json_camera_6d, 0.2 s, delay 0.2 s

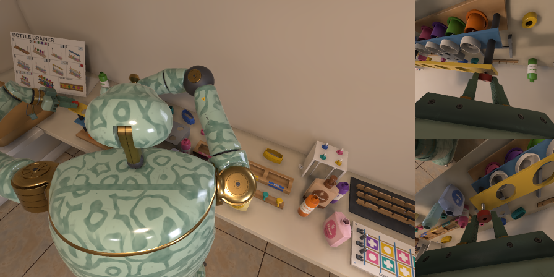R -269 -45 938, 18 41 89, -74 -54 40, 29. L -601 -157 1039, 63 6 77, -57 -64 52, 29. Base. Camera 902, 8 -67 -74
{"right": {"position": [-0.269, -0.045, 0.938], "rotation": [-0.644, 0.737, -0.207, -0.743, -0.538, 0.397], "gripper": 0.029}, "left": {"position": [-0.601, -0.157, 1.039], "rotation": [-0.527, 0.768, 0.364, -0.571, -0.638, 0.517], "gripper": 0.029}, "base": [0.000, 0.000, 0.000]}

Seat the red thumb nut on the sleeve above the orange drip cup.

{"right": {"position": [-0.269, -0.043, 0.942], "rotation": [-0.641, 0.744, -0.189, -0.743, -0.541, 0.394], "gripper": 0.025}, "left": {"position": [-0.600, -0.155, 1.041], "rotation": [-0.528, 0.767, 0.365, -0.571, -0.638, 0.516], "gripper": 0.025}, "base": [0.000, 0.000, 0.000]}
